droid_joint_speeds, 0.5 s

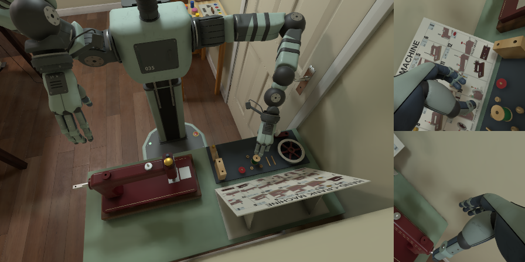R joints 161 38 65 111 78 -24 -21, 437 -184 479, 0 0 -100, 100 0 0, 81, tips 13 -10 103, 18 89 104, 3 90 105, -11 90 102. L joints 121 83 46 121 34 11 -90, 461 309 159, 14 2 -99, -86 50 -11, 32, tips 13 -17 104, 20 -62 105, 5 -62 105, -8 -34 56. Torso joints 782. Base. Camera 750 -7 849, -52 13 -85, 24 97 0

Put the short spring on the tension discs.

[0.00, 0.00, 0.00, 0.00, 0.00, 0.00, 0.00, 0.00, 0.000, 0.000, 0.000, 0.000, 0.000, 0.000, 0.000, 0.000, 0.000, 0.000, 0.000, 0.000, -0.06, 0.46, -0.09, -0.03, 0.11, -0.04, -0.23, 0.60, 0.000, 0.000, 0.000, 0.000, 0.000, 0.000, 0.000, 0.000, 0.000, 0.000, 0.000, 0.000, 0.001, 0.000, 0.000, 0.000]
